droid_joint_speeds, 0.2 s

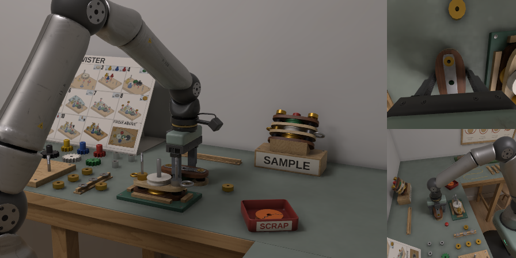R joints 20 25 8 102 -4 53 -101, 530 -122 14, 0 0 -100, -100 -1 0, 74. Torso joints 362. Camera -512 -651 435, 87 42 -25, 44 -90 1

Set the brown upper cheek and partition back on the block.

[0.00, 0.00, 0.00, 0.00, 0.00, 0.00, 0.00, 0.64, 0.000]
